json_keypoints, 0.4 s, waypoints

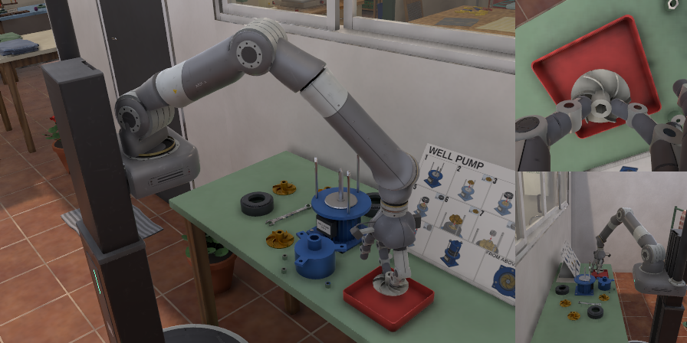R 417 -529 84, 0 0 -100, 35 94 0, 20, tips 0 -23 175, 30 95 177, 0 20 177, -30 98 175. Camera -330 -1245 891, 44 78 -45, 85 -53 -8
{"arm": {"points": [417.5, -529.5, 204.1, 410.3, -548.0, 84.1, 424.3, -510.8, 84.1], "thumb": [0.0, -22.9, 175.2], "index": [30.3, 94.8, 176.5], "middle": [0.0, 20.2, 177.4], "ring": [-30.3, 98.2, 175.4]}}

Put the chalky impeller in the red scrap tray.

{"arm": {"points": [410.7, -529.2, 177.5, 406.1, -540.9, 57.6, 414.9, -517.4, 57.5], "thumb": [0.0, -12.2, 171.3], "index": [30.3, 94.7, 176.6], "middle": [0.0, 5.0, 171.1]}}
